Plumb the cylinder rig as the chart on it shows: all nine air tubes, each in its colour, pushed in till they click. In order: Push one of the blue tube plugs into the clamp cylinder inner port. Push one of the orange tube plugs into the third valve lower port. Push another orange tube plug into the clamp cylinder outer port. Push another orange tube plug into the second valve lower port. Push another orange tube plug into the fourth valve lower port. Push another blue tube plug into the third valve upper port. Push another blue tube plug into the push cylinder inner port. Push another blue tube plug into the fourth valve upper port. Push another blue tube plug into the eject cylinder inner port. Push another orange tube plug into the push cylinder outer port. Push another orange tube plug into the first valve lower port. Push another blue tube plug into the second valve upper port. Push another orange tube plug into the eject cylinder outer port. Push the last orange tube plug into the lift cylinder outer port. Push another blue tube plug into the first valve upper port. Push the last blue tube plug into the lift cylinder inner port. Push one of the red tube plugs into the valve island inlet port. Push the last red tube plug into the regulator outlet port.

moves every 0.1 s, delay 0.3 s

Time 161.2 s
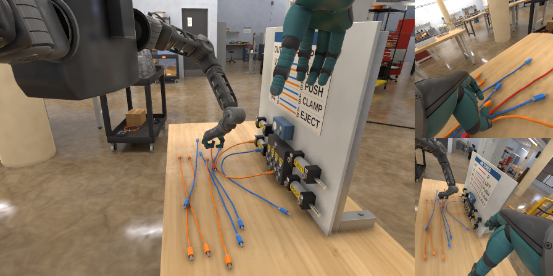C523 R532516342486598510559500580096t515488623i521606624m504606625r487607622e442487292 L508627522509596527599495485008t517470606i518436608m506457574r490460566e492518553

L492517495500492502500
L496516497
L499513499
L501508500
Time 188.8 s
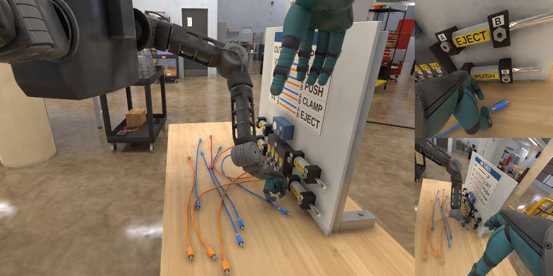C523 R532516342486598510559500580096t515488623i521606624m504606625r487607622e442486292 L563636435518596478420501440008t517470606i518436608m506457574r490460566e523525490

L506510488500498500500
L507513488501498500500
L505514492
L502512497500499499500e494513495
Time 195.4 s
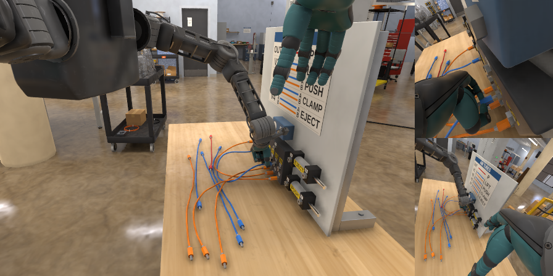C523 R531516342486598510559500580096t515488623i521606624m504606625r487607622e442486292 L562629481525596487514483402000t518464605i519442607m506455563r490457556e516523521

hold
L504498501500501500500
L506497502
L509497502500501499500
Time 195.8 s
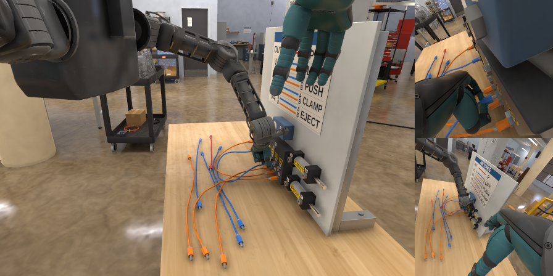C523 R531516342486598510559500580096t515488623i521606624m504606625r487607622e442486292 L562629481526596487514483402000t518464605i519442607m506455563r490457556e516523521

L511496501
L511496501500500498500
L513495501
L515495501
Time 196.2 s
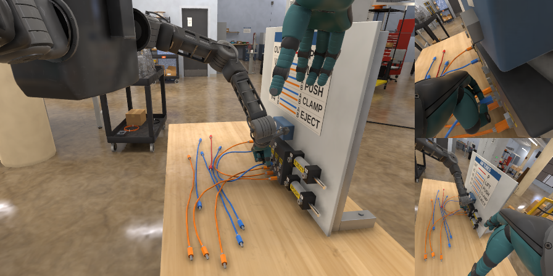C523 R531516342486598510559500580096t515488623i521606624m504606625r487607622e442486292 L563628481525596487513483402000t517464605i519442607m506455563r490457556e516523521

L517495501
L518494502500500498500
L516495502
L516495502
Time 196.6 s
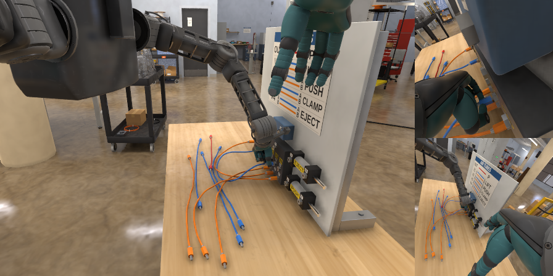C523 R531516342486598510559500580096t515488623i521606624m504606625r487607622e442486292 L564628482526596487513483402000t516463605i519442607m506455563r490457556e517523521

hold
L510497501500500500500
L505499500500501501500
L500500500500501502500
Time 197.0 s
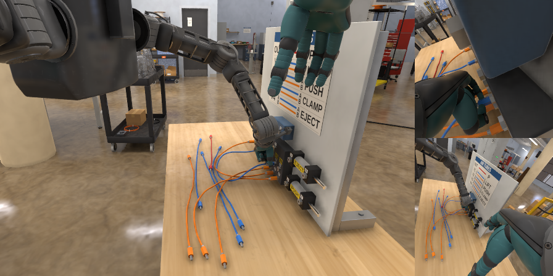C523 R531516342486598510559500580096t515488623i521606624m504606625r487607622e442486292 L566628482527595487513483402000t514463604i519442607m506455563r490457556e517523520

L497502500500501502500
L498502499
hold
hold
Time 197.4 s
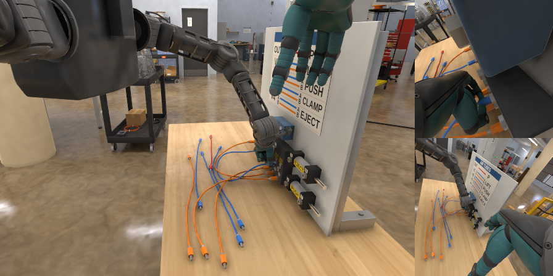C523 R531516342486598510559500580096t515488623i521606624m504606625r487607622e442486292 L566629482526596487513484402000t515464605i519442607m506455563r490457556e517523520

L498501500t502490495i502511494
Lt499500500i500501500
Lt500502500i500498500
Lt499504501i498496499
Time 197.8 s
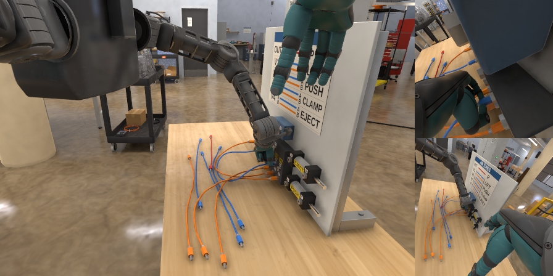C523 R532516342486598510559500580096t515488623i521606624m504606625r487607622e442486292 L565629481525596487512484402000t516464605i519442607m506455563r490457556e517524520

Lt500504500
Li499498500
L501500500m500501502r500501502
Li500499501m500501505r500501505
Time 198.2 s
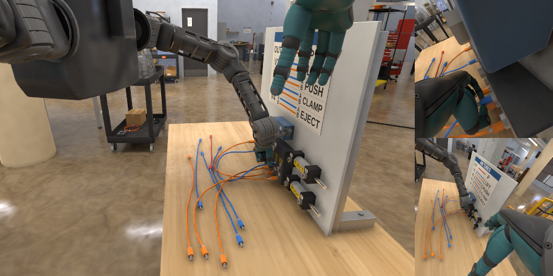C523 R532516342486598510559500580096t515488623i521606624m504606625r487607622e442486292 L565629481524596487512484402006t516467606i519439607m506455563r490457556e517524520

Lt501500501i499499501m500500506r500501505
Lt501501501i499499500m500500506r500501505
Lm500500505r500501505
L499500500m500501504r500501504
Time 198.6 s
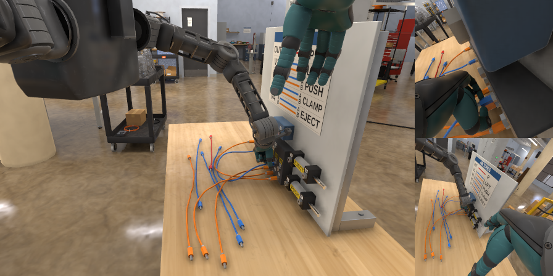C523 R532516342486598510559500580096t515488623i521606624m504606625r487607622e442486292 L565629481524596487512484402008t516469605i518437608m506456567r490458559e517524520

L497499500m500501503r500501503
L495498500
L492493500
L488487499
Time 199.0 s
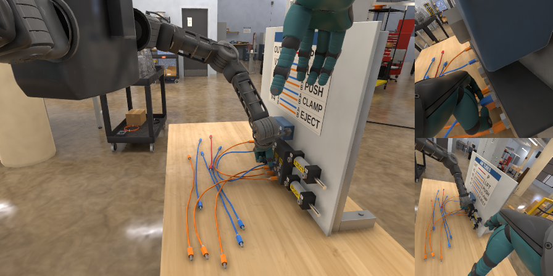C523 R532516342486598510559500580096t515488623i521606624m504606625r487607622e442486292 L564629481524596487512484402009t517470606i518436608m506456573r490459565e517524520

L484484496500502500500
L481484491500506500500
L479487485501510500500
L477493479502514500500
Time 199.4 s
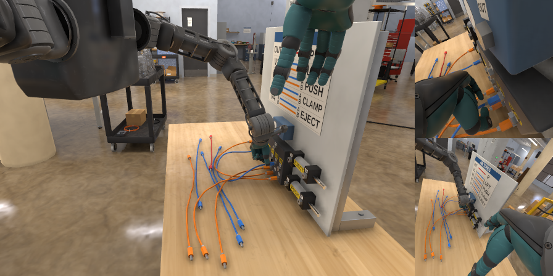C523 R532516342486598510559500580096t515488623i521606624m504606625r487607622e442486292 L560625481524596487512484402008t517470606i518436608m506457574r490460566e516522523

L475498474502516500500
L474500473502517499500
L476501473502518499500
L479501473502518499500
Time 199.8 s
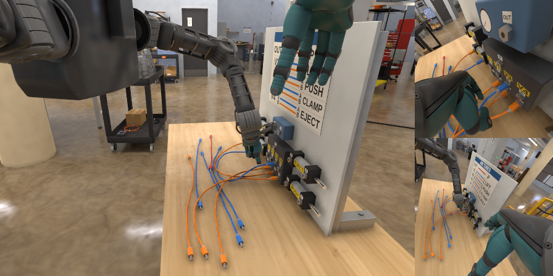C523 R532516342486598510559500580096t515488623i521606624m504606625r487607622e442486292 L551621473522596485495485401008t517470606i518436608m506457574r490460566e516519525

L484502474502518499500
L490503474501518499500
L494504475501519498500e506501482
L496504475501519498500e506500481
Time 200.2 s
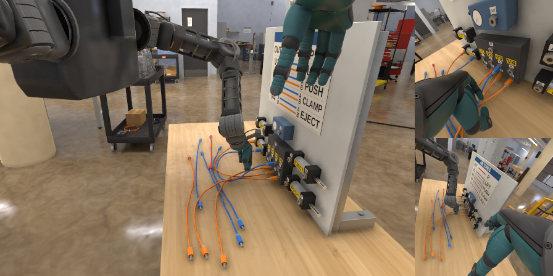C523 R532516342486598510559500580096t515488623i521606624m504606625r487607622e442486292 L541621461519597482469489406008t517470606i518436608m506457574r490460566e518521519

L496504475501518498500e505501482
L497504476501518498500e505499483
L497504476501518498500e504500483
L495504475501518498500
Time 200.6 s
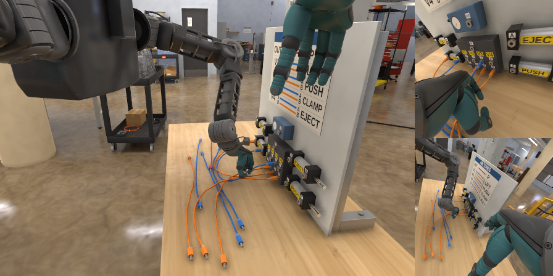C523 R532516342486598510559500580096t515488623i521606624m504606625r487607622e442486292 L538623450516597480444492418008t517470606i518436608m506457574r490460566e521522512

L492505475500518498500
L490505474500518498500
L489505474500518497500
L488506474500518497500
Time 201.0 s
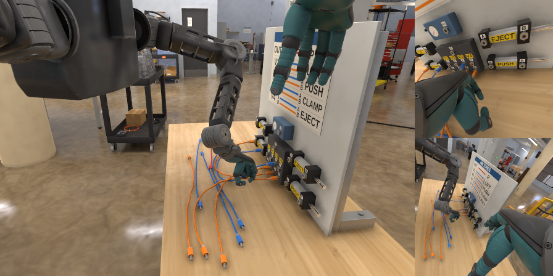C523 R532516342486598510559500580096t515488623i521606624m504606625r487607622e442486292 L536625439513597477423495436008t517470606i518436608m506457574r490460566e522522504

L487507475500517498500
L488507476500517498500
L490511480500514498500
L493516486499510499500
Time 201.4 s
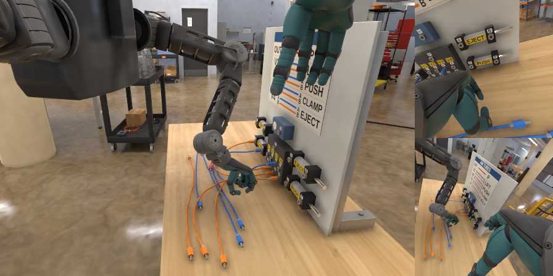C523 R532516342486598510559500580096t515488623i521606624m504606625r487607622e442486292 L531627428510596475409499459008t517470606i518436608m506457574r490460566e523523496

L496517492499506500500
L499515498500502500500
L500510500e498505493
hold
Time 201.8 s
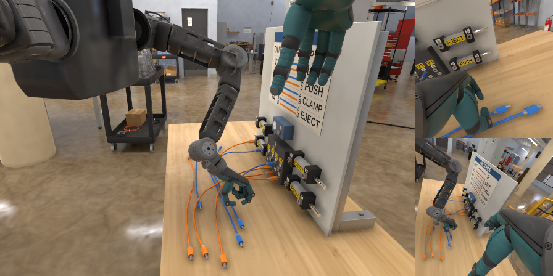C523 R532516342486598510559500580096t515488623i521606624m504606625r487607622e442486292 L527633420507596473403501477008t517470606i518436608m506457574r490460566e522526490

hold
hold
hold
L501503496
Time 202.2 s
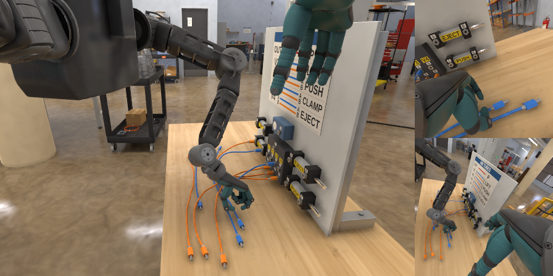C523 R532516342486598510559500580096t515488623i521606624m504606625r487607622e442486292 L527636420507596473403501477008t517470606i518436608m506457574r490460566e521529488

L502507491500499500500
L502511488
L502513487500499499500e493516491
L502514492e493515494
L500512496e494511496
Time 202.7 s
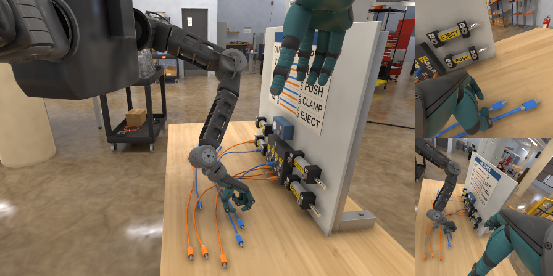C523 R532516342486598510559500580096t515488623i521606624m504606625r487607622e442486292 L528638418507596473403501477008t517470606i518436608m506457574r490460566e521530486

L501509499500500500500e496506497
L500507500
hold
hold
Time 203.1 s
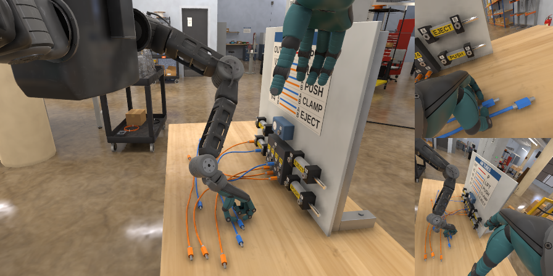C523 R532516342486598510559500580096t515488623i521606624m504606625r487607622e442486292 L528643414508596473403502476008t517470606i518436608m506457574r490460566e518535483

hold
Lt500496501i500505500
hold
Lt500496500i501505500
Lt500497500i501505500
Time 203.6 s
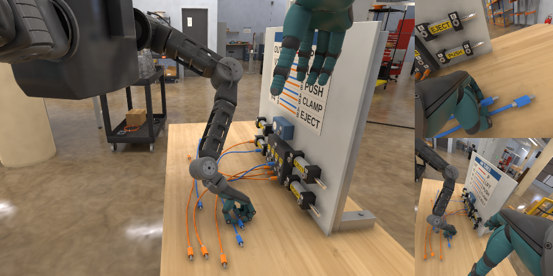C523 R532516342486598510559500580096t515488623i521606624m504606625r487607622e442486292 L528645414508596473403501476008t517470606i518436608m506457574r490460566e518536482

Lt500499500i500501500
Lt500497498i500504498m500500499r500500499
Lt500496498i500505498m500500498r500500498
Li501505498
Lt500496498r500500498
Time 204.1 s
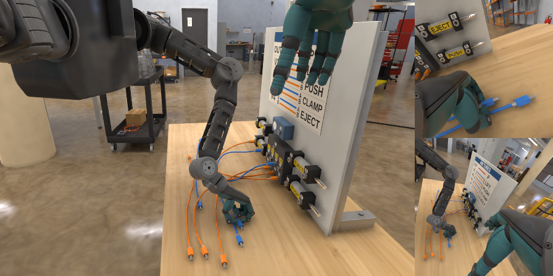C523 R532516342486598510559500580096t515488623i521606624m504606625r487607622e442486292 L528645414508596473403501476003t518468607i518441608m506457574r490460566e518536482

Lt500495498i501505498m500500499
Lt500494497i501506497m500500498r500499499
L500499500
L500494500t500493497i501507497r500499499
L501487501500498500500
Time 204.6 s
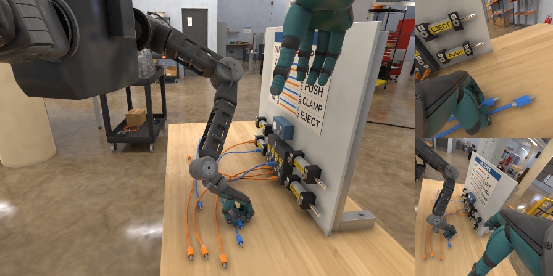C523 R532516342486598510559500580096t515488623i521606624m504606625r487607622e442486292 L528645414508596473403502476002t518467606i518442608m506457572r490460563e518536482

L502480503500496501500t501492496i502509496m500499499r500500499
L505476508500491503500t501491495i502509495r500500499
L508474514499484504500
L510476518499479505500t501489495i502510494m500500499r500500499
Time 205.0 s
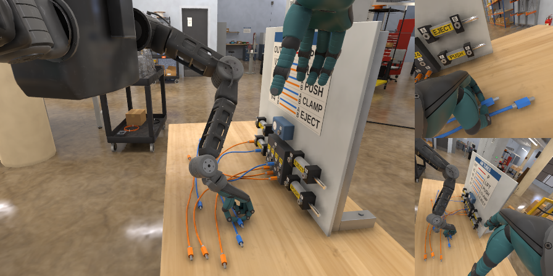C523 R531516342486598510559500580096t515488623i521606624m504606625r487607622e442486292 L528642415508596474403502475002t518467607i518442608m507457570r490459562e519535483

L511478520498476506500i502511494m500500498r500500498
L512481521497474506500t501488494i501512493
L513485522497474505500m500500498r500499498
L512490521497474505500m500500497r500499498
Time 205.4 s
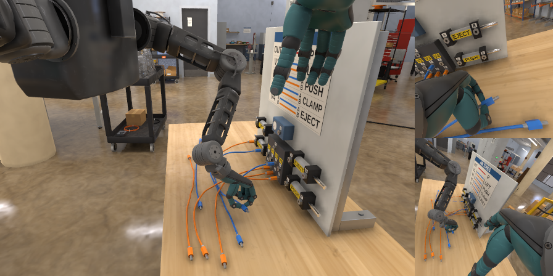C523 R532516342486598510559500580096t515488623i521606624m504606625r487607622e442486292 L531631420509596474411496455002t518466606i520443608m507456569r490459561e521529490

L512493521496474505500r500499498
L512495521496475504500m500500497r500499498
L512497522496475504500t501489494i502511493m500499498
L513500521495474503500t501486493i503513492r500500499
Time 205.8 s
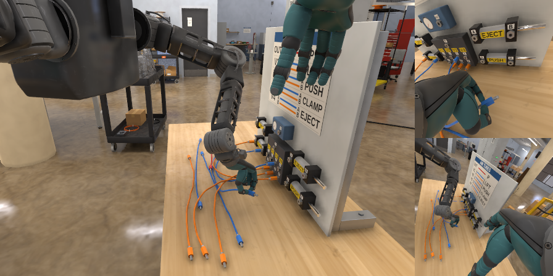C523 R532516342486598510559500580096t515488623i521606624m504606625r487607622e442486292 L537625429512596473436486425002t518466607i518443608m507456566r490458559e521527498

L513504521494474502500t501487494i503512493
L512508521494475502500t501485492i503514491
L513510521495476502500t501483490i502516489
L516511517496480501500t501485492i499514491m500500499r500500499
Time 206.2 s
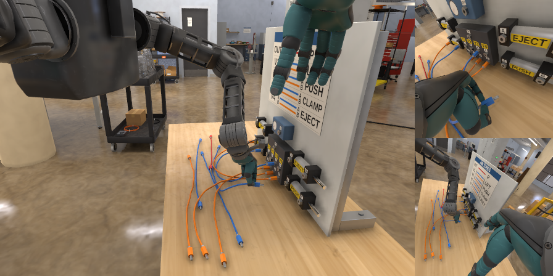C523 R532516342486598510559500580096t515488623i521606624m504606625r487607622e442486292 L542623439517594471470477407002t518466607i518443608m507455563r490457557e520528506

L519510513496486500500t502483490i501516489
L521510509498492500500t502487493i502513492
L523510505499496500500t502489494i502511493
L520508501
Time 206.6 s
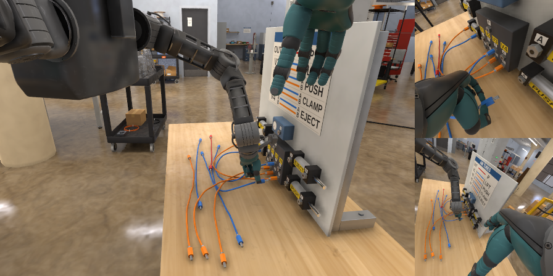C523 R532516342486598510559500580096t515488623i521606624m504606625r487607622e442486292 L548627447526592471504469405002t517466607i519443609m507455563r490457556e517531511

L515505501
L509502501
L503501500
L500500500500500499500
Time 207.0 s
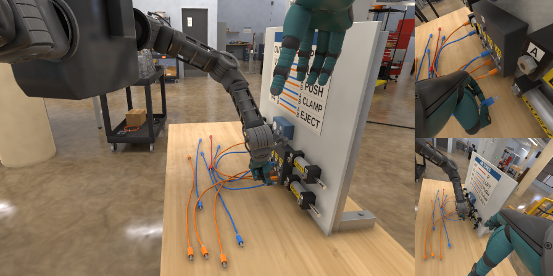C523 R532516342486599510559500580096t515488623i521606624m504606625r487607622e442486292 L558631450528592471512467406002t518466607i519443609m507455562r490457555e517533509

hold
L500500500
L502501500
L506502500500499499500
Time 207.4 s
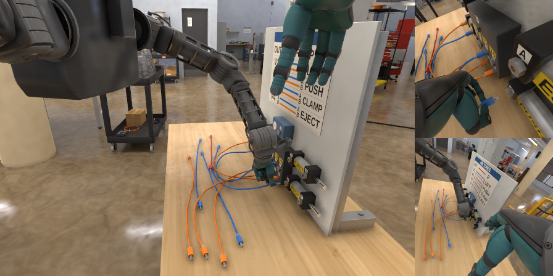C523 R532516342486598510559500580096t515488623i521606624m504606625r487607622e442486292 L560632450528591471511467406002t518466607i520443609m507455562r490457555e517533508

L508502500500498499500
L509501500500498499500
L508501500
L507501501500499500500
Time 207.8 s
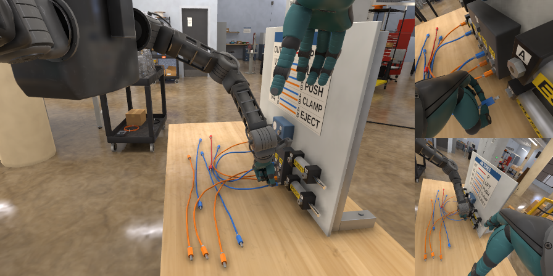C523 R532516342486598510559500580096t515488623i521606624m504606625r487607622e442486292 L561632450529591471512467406002t518466607i520443609m507455562r490457555e517533508

L506500501
L505498501
L504497501
L504496502500500499500
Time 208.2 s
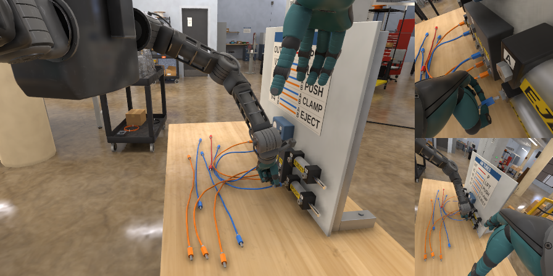C523 R532516342486598510559500580096t515488623i521606624m504606625r487607622e442486292 L565633450530591472513467407002t518466607i520443609m507455562r490457555e517534506

Lt502487493i501514491
Lt503484491i502516489
L503498501t503482490i502518488
Lt504480488i503519486
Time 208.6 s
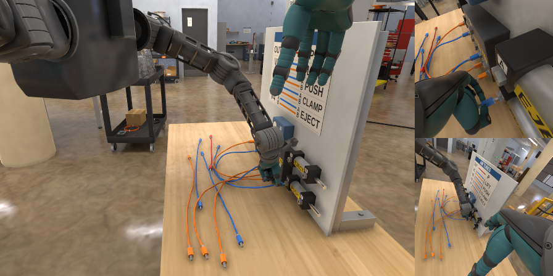C523 R531516342486598510559500580096t515488623i521606624m504606625r487607622e442486292 L566632451531591472514467407002t517466607i520442609m507455562r490457555e517533506

Lt504478486i504521484
Lt504477485i505521483
L503499502
L505498502500501500500
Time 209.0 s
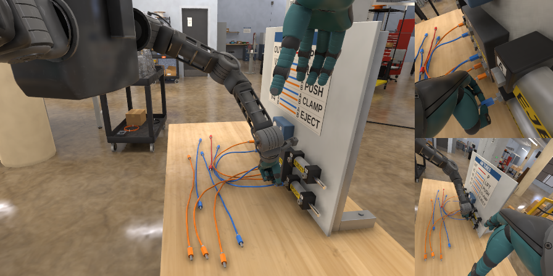C523 R531516342486598510559500580096t515488623i521606624m504606625r487607622e442486292 L566632451531591472513466407002t517466607i519443609m507455562r490457555e517533506

L508497503
L510496504
L511496504500500499500
L513495504500499498500
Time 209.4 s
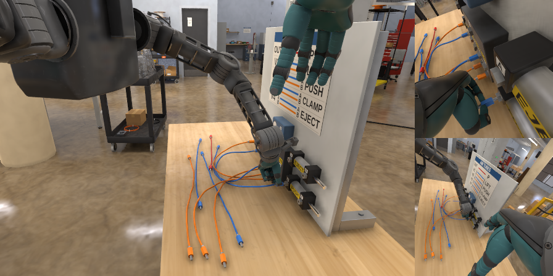C523 R531516342486598510559500580096t515488623i521606624m504606625r487607622e442486292 L566632451530591471512466407002t517466607i518443609m507455562r490457555e518533506

L515495504
L517495504501499498500
L518495504
L516495505500499498500
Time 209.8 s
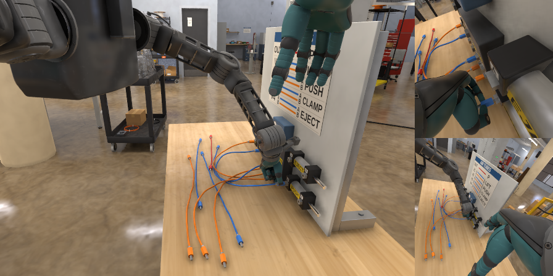C523 R531516342486598510559500580096t515488623i521606624m504606625r487607622e442486292 L568631451530591471512466407002t516466607i518442609m507455562r490457555e518533506

L516494506
L517494505
L514496504
L508498502500500500500
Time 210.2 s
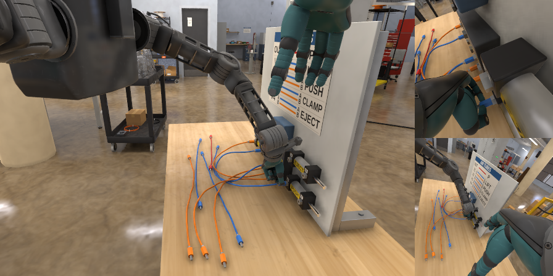C523 R531516342486598510559500580096t515488623i521606624m504606625r487607622e442486292 L569632451531591472512467406001t514465606i518442609m507455562r490457555e518533505

L503499501500501501500
L498501500500501502500
L496502499
hold
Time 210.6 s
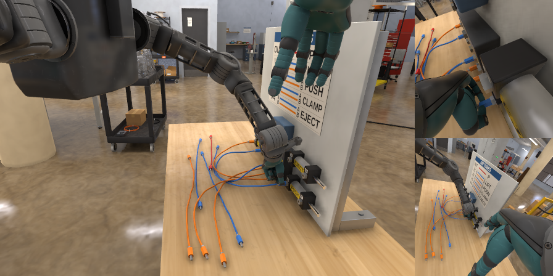C523 R531516342486598510559500580096t515488623i521606624m504606625r487607622e442486292 L570632451531591472512467407001t513465606i518442609m507455562r490457555e518533505

hold
hold
Lt502488494i502512493
Lt499500500i500501500
